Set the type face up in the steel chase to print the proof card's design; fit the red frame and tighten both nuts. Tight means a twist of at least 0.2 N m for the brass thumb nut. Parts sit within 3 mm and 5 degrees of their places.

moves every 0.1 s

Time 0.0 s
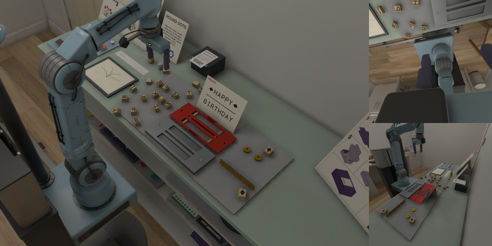C549 R472693491499600500569500427072e417660433

R500500500500500500461
R499504505500503500500
R496511513500508500500
R493519523500514500500
R490525531500519500500
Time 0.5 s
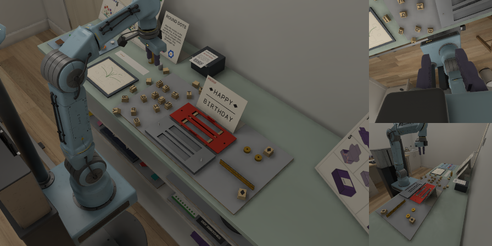C549 R469699498499600500557500418033e418660435

R489530538500523500500
R487534542501526500500
R487535543501527500500
R487534543501527500500
R487535544500527500500
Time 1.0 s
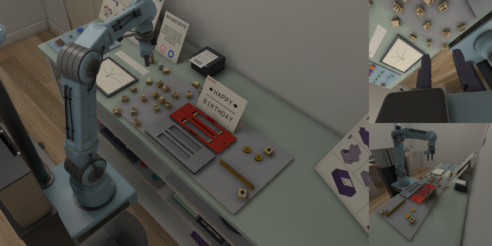C549 R462717521499600500511500401033e426662446

R487535543500527500500
R487535543501527500500
R486535544501528500500
R488533540501525500500
R489530536500523500500
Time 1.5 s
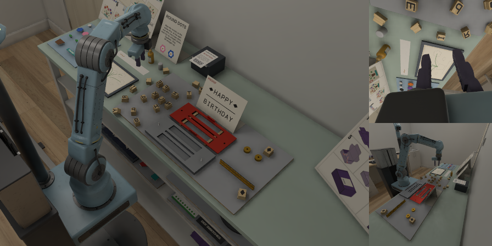C549 R455736543500600500463500407033e432669464

R492522528500518500500
R494516521501513500500
R497509512501507500500
R499504504500503500500
hold
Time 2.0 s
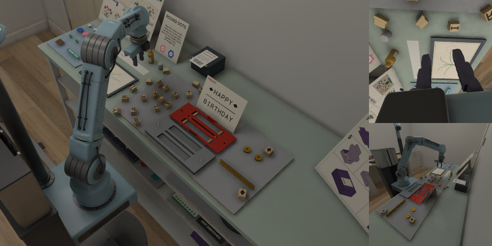C549 R453742551500600500447499415033e433673474

hold
R500500499500499500500
R495503492500496500500
R489506483499492499500
R484509475496481498500
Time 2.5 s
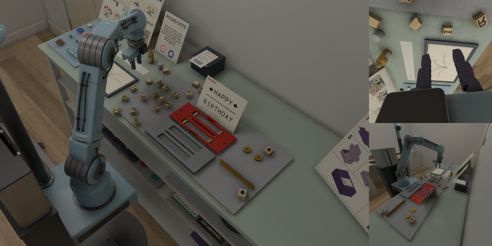C549 R450744546501600499456499410033e432671471

R481511470493469498500
R478513466491462497500
R477513464492459495500
R476514463492457493500
R477513463493458492500
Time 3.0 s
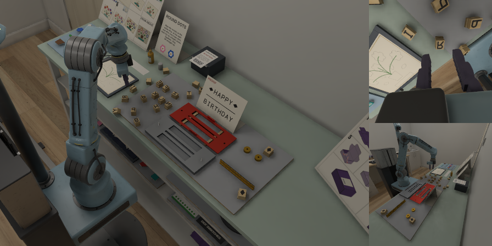C549 R438752526515598490528486405033e425666460

R477514464495458492500
R478513465496459491500
R477513465497458490500
R477513468499459491500
R479513471500463492500
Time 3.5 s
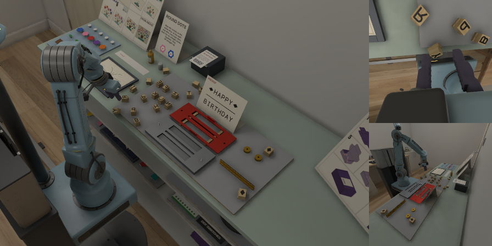C549 R426759508535594506583472452033e415661443

R482513475501468493500
R488513484501477495500
R493513492501487497500
R497509497
R499503498500499500500
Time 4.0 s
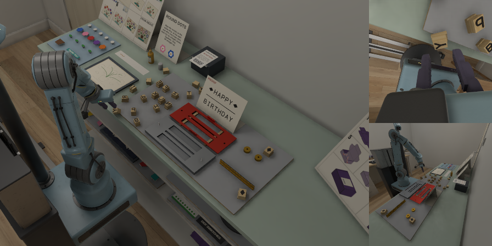C549 R421765502538591518592466479033e411660435

R500500500
hold
hold
hold
R505503502498498499500
R509507503497497498500
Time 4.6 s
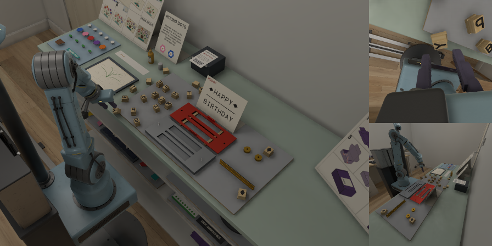C549 R422765502538591517592466480033e411660436

R507509503497498499500
R503510501499499500500
R503512501
R505512502
R505509502
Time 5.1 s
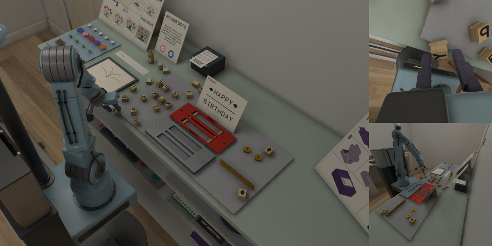C549 R425771503538591516592465483033e414661444

R504505500500500500483
hold
hold
hold
hold
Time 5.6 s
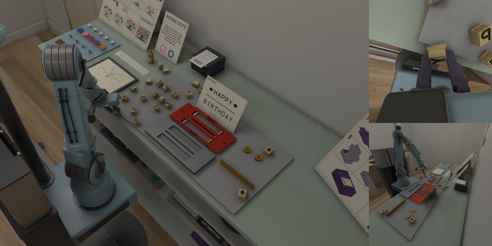C549 R426772503538591516592465483023e415661445

hold
R500498500500500500490
R501489500500501500500
R501477499500505500500
R504467496498517503500
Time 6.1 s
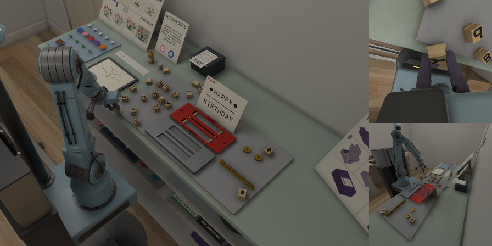C549 R426767503538591515591465480022e413661440

R509465492496530507500
R521474484496539510500
R532484476496543511500
R539494473498544511500
R540500473500544511500
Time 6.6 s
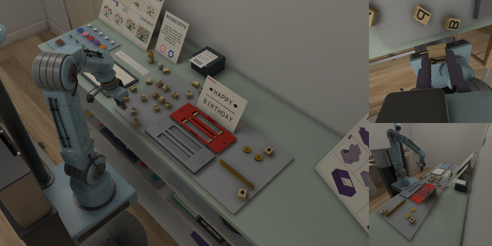C549 R438755494522597488563476426022e413660434

R541502473502545511500
R540502474503544511500
R540502475505544510500
R541502476507544509500
R541501477508543507500
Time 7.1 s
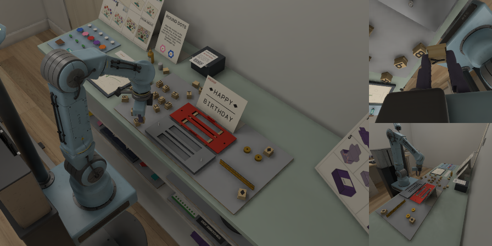C549 R460756480490599490489489401022e419660435

R540501478509542506500
R537502479509539504500
R532504483508533502500
R523509489505523501500
R513512494503513500500
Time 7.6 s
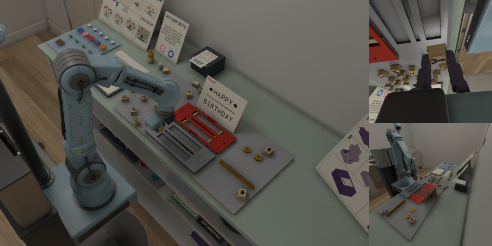C549 R478759471484598514431499428022e426661435

R504508497
hold
R500500500500500500500
hold
R500501501500500501500
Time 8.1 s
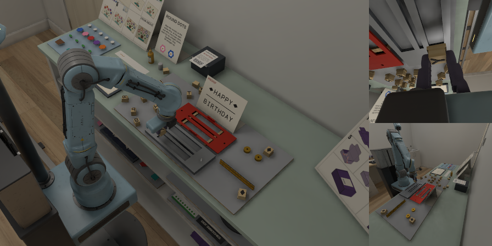C549 R480761470485598516428500431022e427661436

R499504502497500503500
R499509503494500506500
R500511503494500506500
R500511502496500504500
R499509501
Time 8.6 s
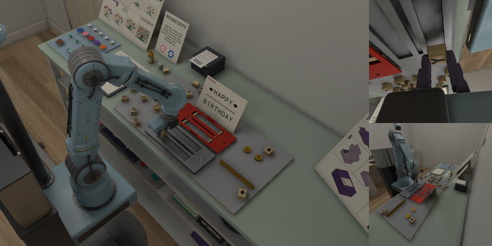C549 R479765471478597508428489432022e434663441

R500507500
R501504501
R501502502501500499500
R500502502503500496500
R500503502505500494500
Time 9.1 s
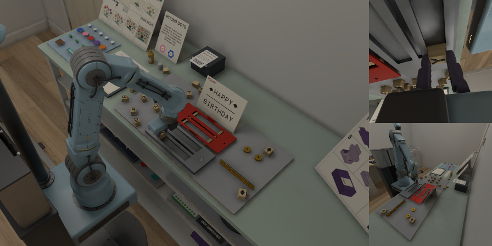C549 R479767471479597509428491431022e434663441

R500504502505501495500
R500503501504500497500
R500502501502500498500
hold
hold
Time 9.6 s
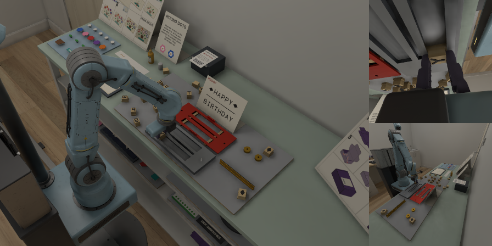C549 R479768471484598514427498431022e432663439

R500500500500500500500
hold
hold
hold
R500500500500500500510
R500500500500500500508
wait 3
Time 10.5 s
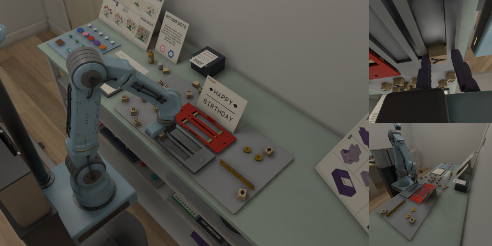C549 R479768471484598514427498431031e432663439

R501498501
R502496502
R502487501500500499500
R501477501499499499500
R504467507497497498500
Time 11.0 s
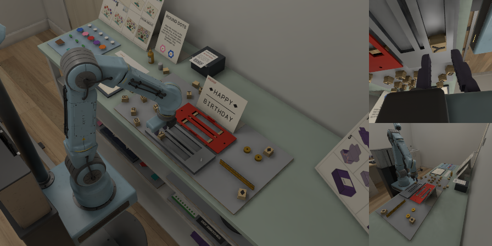C549 R480761472485598513428498430031e429662438

R510461516494495497505
R517466530492494495500
R524475544491494494500
R528487552491494495500
R529494554492493494500
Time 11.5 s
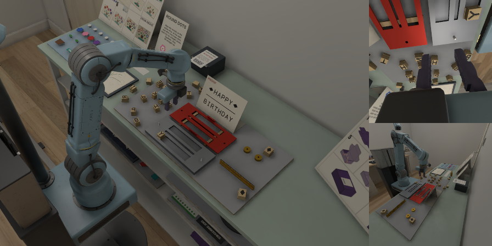C549 R491747492493600497436493424036e433664445

R530499555492493494500
R530501556492493493500
R530505555492493493500
R530507555492493493500
R531512555492493493500
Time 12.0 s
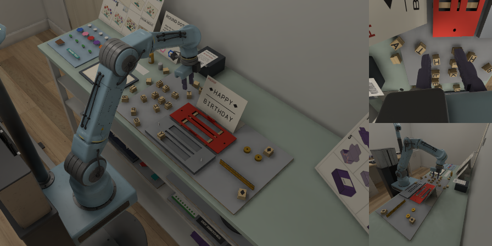C549 R507748522507598481445488417036e449676470

R529515554492493492500
R525521546493494493500
R520527536494494494500
R513528521496496495500
R506525509498497496500
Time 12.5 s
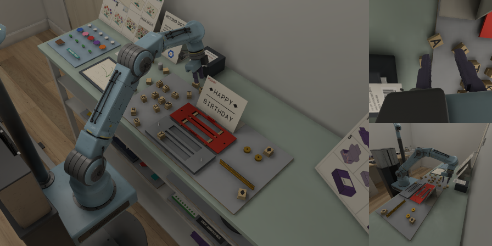C549 R518760541519594472452484414036e457696492

R501516501
hold
R500501500
hold
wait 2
R504503498500501500500
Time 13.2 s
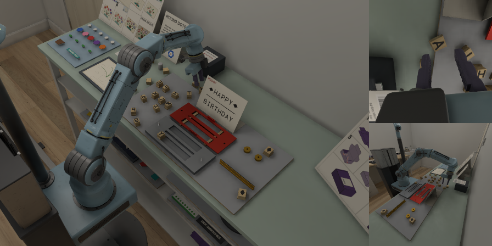C549 R518763541521594472452485413036e457696493

R506506497
R505509498500501500500
R501511499
R501513498
R502513496
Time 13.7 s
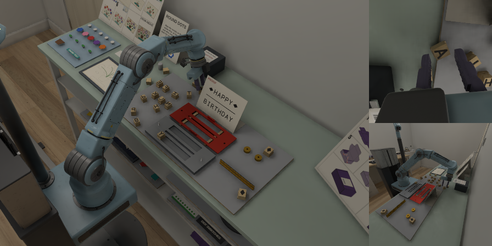C549 R520768539520594472451485414036e459698493

R502510496
R501505497500500500480
R500502498
hold
R500500500
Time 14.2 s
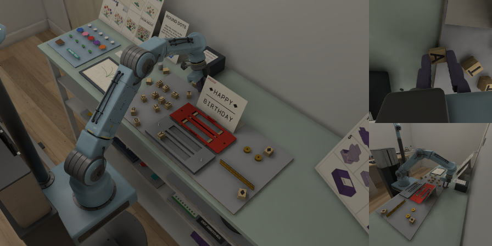C549 R520771538520594472451485414023e459698493

hold
hold
R500498500500500500490
R500488500500499500500
R500476500500497500500
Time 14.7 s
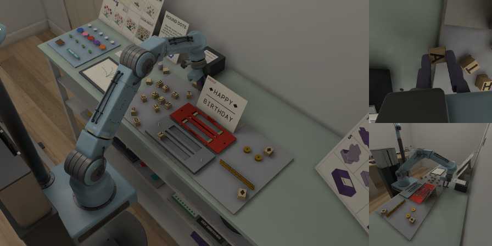C549 R520767538521594472452485413022e459697493

R500462501500486500500
R501451500501473500500
R499444495502466499500
R495444488502463499500
R488449478502462500500
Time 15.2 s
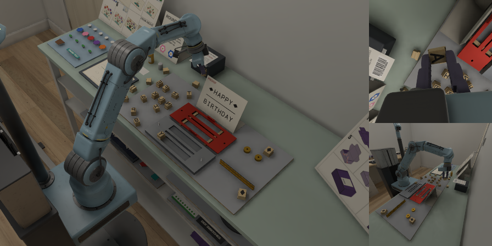C549 R519740535532594490506488401022e453683479

R482457466502463501500
R477469458502463501500
R475478454501463501500
R476485454501465501500
R477491458501469502500
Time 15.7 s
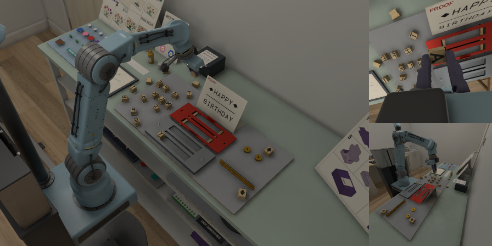C549 R506726512529595515567492426022e437665449

R478495460500471502500
R479498461500472501500
R480501463500473501500
R479505462500472502500
R479508462500472502500
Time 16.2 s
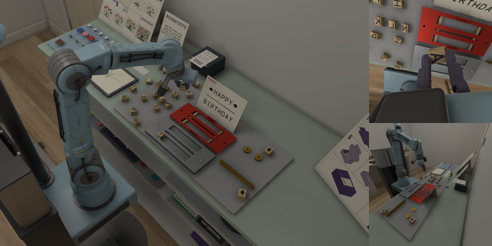C549 R495727491514595528595495469022e422661434

R480510462500472502500
R479513462500472502500
R479517461499471502500
R479522462499470501500
R481533464499466502500
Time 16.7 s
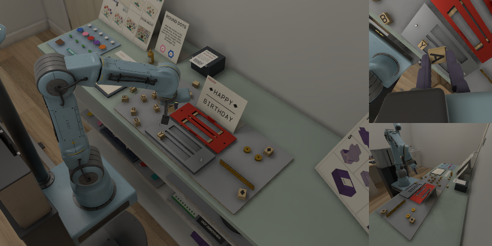C549 R483737470496595531597497523022e414660429

R483541469499465502500
R489545480498467502500
R493543490498471501500
R498535496499480501500
R499523498500490500500
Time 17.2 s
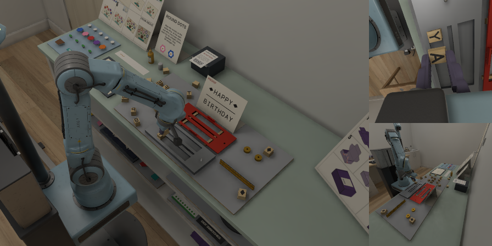C549 R479758462479595522574501567022e425661432

R500512500500496500500
hold
hold
R500499500500500499500
hold
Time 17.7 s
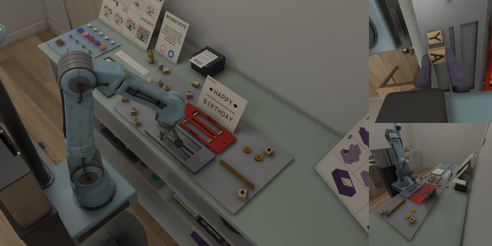C549 R479759463479595522573500569022e428661433

hold
R502505498502500507500
R503511497503500513500
R503513498502501511500
R500510499499501506500
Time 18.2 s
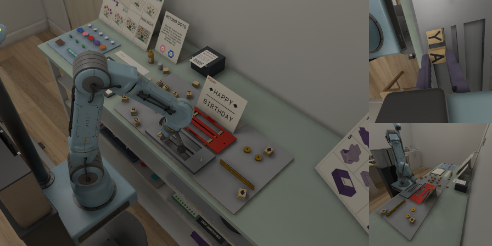C549 R480764462466591525573509568022e436663435

R499508500
R500507501
R499504502
R499503503501500499500
R498503503503500497500
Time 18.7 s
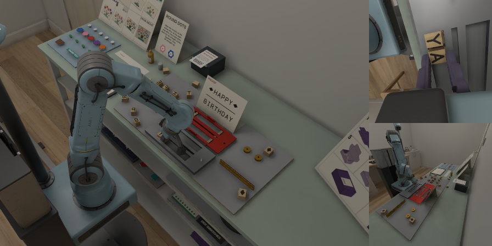C549 R479766463466591524573509568022e439664436

R498504502504500495500
R498504501504500495500
R498503500503500496500
R499502500
hold
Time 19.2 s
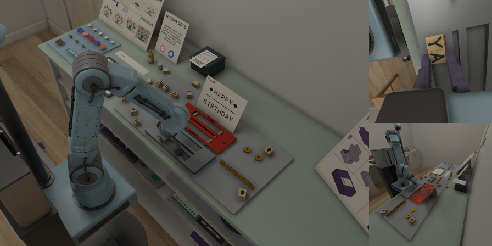C549 R478768463472591529573500568022e437663435

hold
R500500500
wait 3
R500500500500500500510
R500500500500500500508
hold
hold
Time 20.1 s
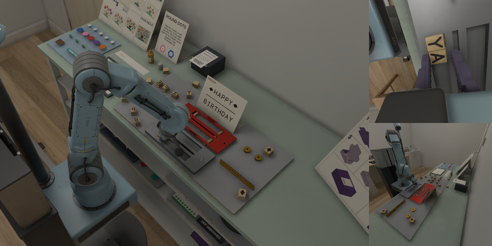C549 R479768463472592529573500568031e437663435

hold
R500498498
R499493498501501500500
R499483499501504500500
R499477507500510500500
R495475523500520500500
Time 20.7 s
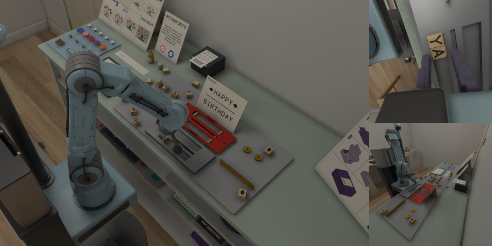C549 R478761463475591532578500563031e431662433

R491480538500528500503
R489491544500531500500
R490500546501531500500
R490502543501528500500
R491502537500524500500
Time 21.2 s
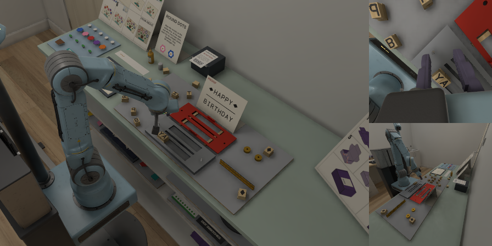C549 R473757486494591540599500514034e420660432

R492502535500523500500
R492502532501521500500
R493501526501518500500
R494501522500516500500
R495501522500515500500
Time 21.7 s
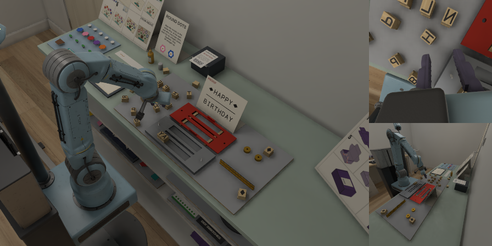C549 R469758502509592539597500477034e420661435

R495501522500515500500
R495501521501515500500
R494501521501515500500
R494501522500515501500
R494501522500514501500
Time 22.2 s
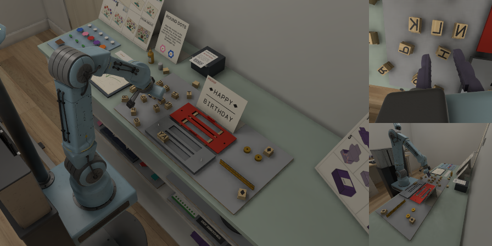C549 R466758513520592535587500451034e423661440

R495502521500514500500e502502517
R494501521501515500500e499503519
R493502526501518500500e498504524
R493502529500520500500e499506527
R492502529500521500500
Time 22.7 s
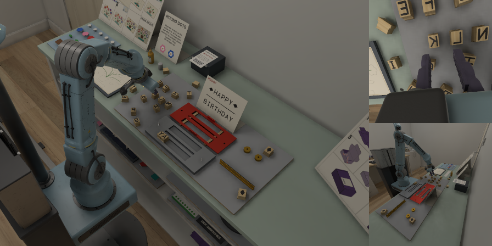C549 R463759526529591528569500427034e423663452

R491502533500523500500
R488502542500529500500
R486504549500535500500
R485505548500534500500
R488506540501528500500
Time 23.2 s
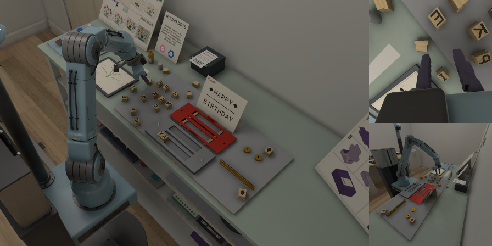C549 R456761549540591507520499402034e419673477

R493510525501518500500
R496511513500510500500
R498507505500504500500
hold
hold
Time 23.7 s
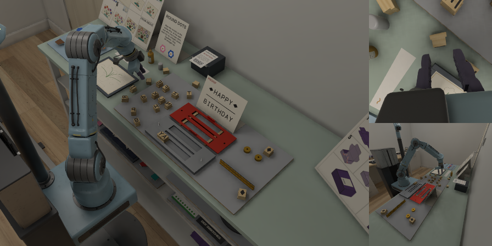C549 R454765556541591500501500400034e417678486

hold
R504503500
R507507499500499501500
R506510499
R502511500
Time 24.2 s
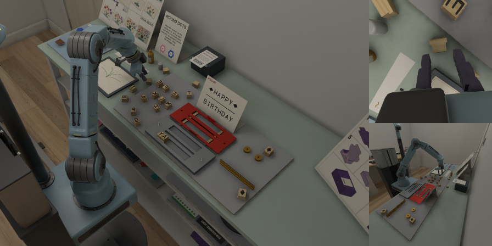C549 R456767556540592501502500400034e419679487

R503513500
R505514500
R505510499
R503506498501500500478
hold
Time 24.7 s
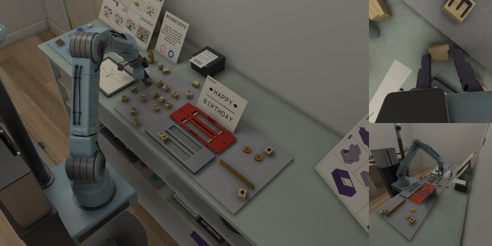C549 R457773556540592501502500400030e420681489

hold
R500501500
hold
hold
R500499500
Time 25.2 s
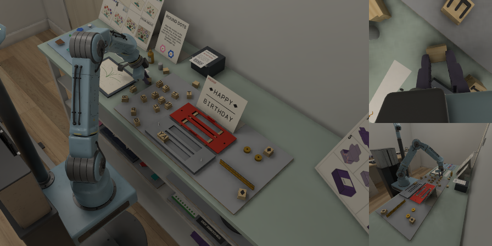C549 R458773555540592501502500400022e420681489

R500491500500500501500
R500483500500500504500
R499482500499500512500
R498484501499500520500
R501486503500500526500
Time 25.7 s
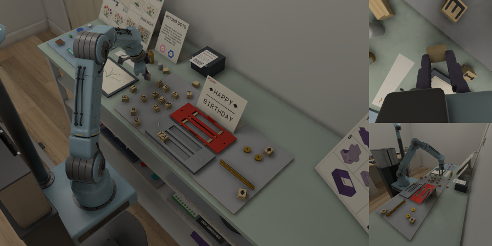C549 R457766556525597500502500400022e425679486

R503486505500500529500
R506491507499499530500
R508495508500499530500
R510500509500500530500
R509503509500500529500
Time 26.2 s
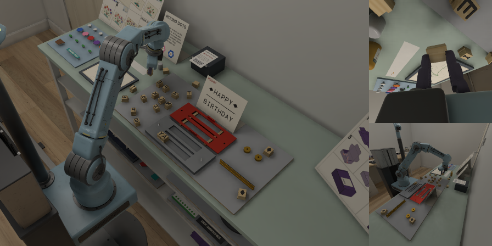C549 R460761559471596499502500400022e446686488

R507507508499500530500
R505510506499500529500
R503512504500500527500
R501513502500500523500
R499514501500500514500
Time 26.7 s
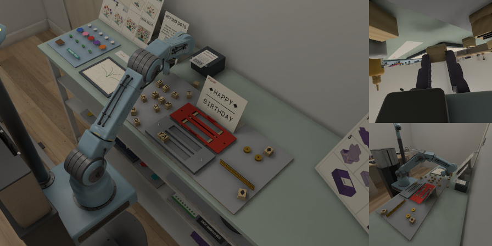C549 R463766562429570499502500400022e466703493

R499515501500500506500
R499512500
R500508500
hold
R500501500
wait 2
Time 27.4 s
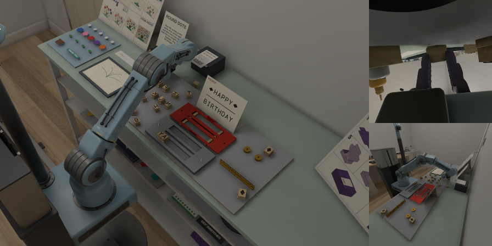C549 R462771562425566499502500400022e468707494

R500501500500500500511
hold
hold
hold
R501499501
